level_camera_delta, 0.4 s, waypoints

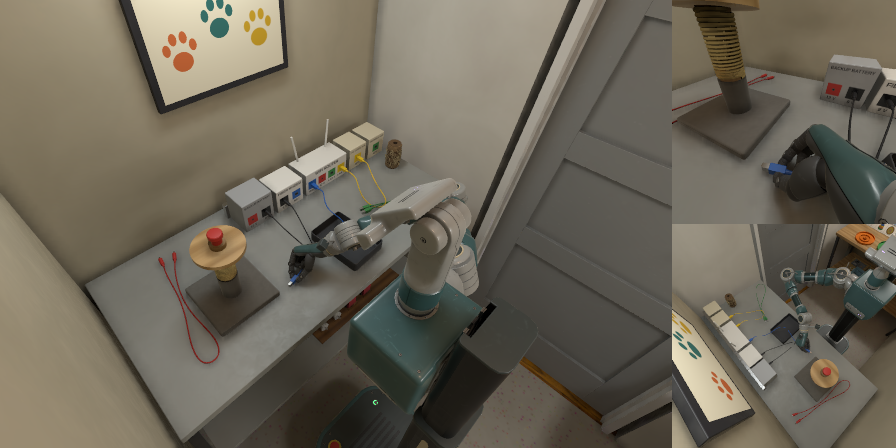R -100 942 670, -33 83 -45, -80 0 60, 0, tips 15 36 124, 16 59 125, 7 44 67, -10 41 58, -21 40 53. Base. Camera 961, 2 73 69, 100 -2 0

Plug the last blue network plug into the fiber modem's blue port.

R501442531487515496501t502519493i503481492m500501496r499502498l500502498 B500500500
